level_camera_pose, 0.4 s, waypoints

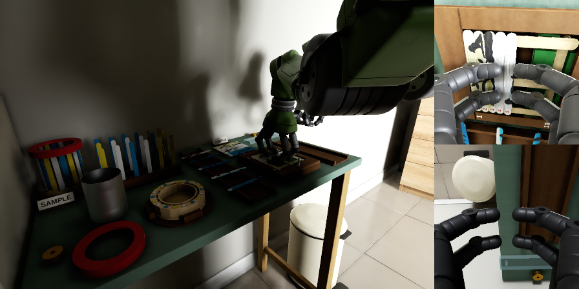R 322 210 776, 0 100 -1, -83 0 -55, 12, tips 18 -14 131, 18 14 130, -18 14 131, -18 -14 130. L 161 261 612, -7 99 9, 56 12 -82, 12, tips 18 14 130, 18 -14 130, -18 -14 130, -18 14 131. Base. Camera 280, -1 33 95, 100 4 0
R581552444500600499417500445012t500500500i500500500m500500500r500500500 L540565403493599509556512418012t500500500i500500500m500500500r500500500 B500500500

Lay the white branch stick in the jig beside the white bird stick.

R580552444500600499416500445012t500501499i500499500r500501500 L540559402493599510556512418012t500500501i500499501m500499501r500499500
